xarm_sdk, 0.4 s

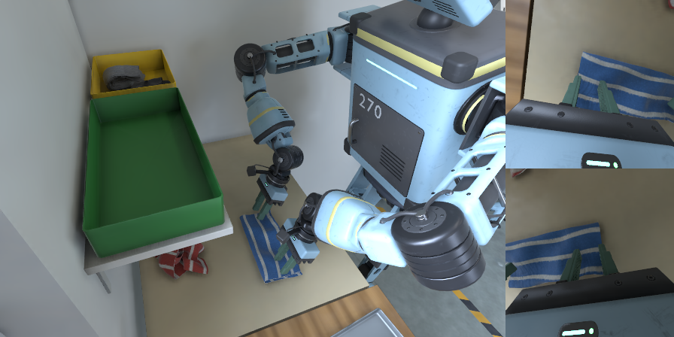R 405 -73 819, 43 3 -90, -5 -100 -6, 33. L 415 121 817, 41 -3 -91, -4 -100 1, 32. Base. Camera 669 521 1553, -29 -71 -65, -93 36 1
right.set_servo_cartesian([404.7, -73.3, 818.8, -176.3, -25.1, -4.3])
right.set_gripper_position(254)
left.set_servo_cartesian([415.3, 121.1, 817.2, 179.2, -24.2, -2.1])
left.set_gripper_position(250)
base.move(0.0, 0.0, 0.0)

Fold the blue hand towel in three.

right.set_servo_cartesian([402.6, -73.9, 797.3, -174.9, -25.4, -5.6])
left.set_servo_cartesian([418.5, 118.2, 796.4, 178.9, -24.3, -3.3])
base.move(0.0, -0.2, 0.0)
